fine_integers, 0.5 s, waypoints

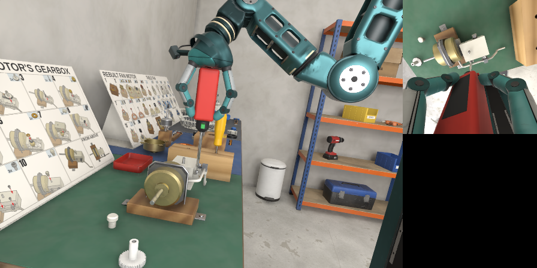R 438 1 1012, 0 4 -100, -81 -59 -2, 39, tips 0 -29 151, 21 12 150, -27 16 152. Camera 408 562 1077, 5 -98 -20, -99 -7 13
43757,57,101249,-27676,14141,337,3935,0,-2860,15136,2084,1203,15046,-2706,1562,15175

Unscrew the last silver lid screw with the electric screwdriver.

44974,-6449,103716,-27776,14142,255,2434,0,36,13683,-981,-577,12999,882,-331,12999
